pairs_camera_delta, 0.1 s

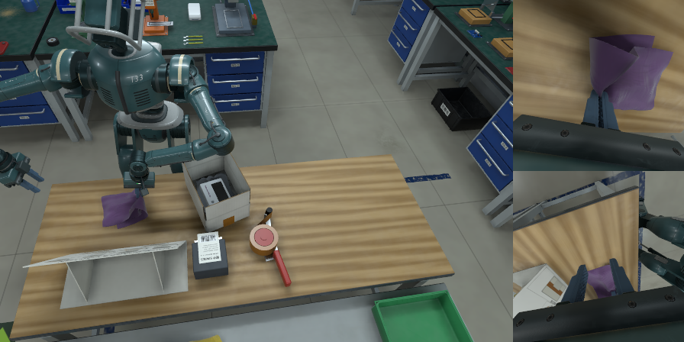R -794 48 1173, 28 55 78, -9 -80 59, 37. L -471 94 1304, -26 62 74, -95 -1 -32, 3. Base. Camera 1167, 5 -61 -79

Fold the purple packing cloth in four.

R: position x=+0 y=+0 z=+0 | L: position x=+13 y=+3 z=+12 rotation rx=-0.6 ry=-1.0 rz=+0.8 grip=-3 | base forward=+0 left=+0 turn_left=+0.0
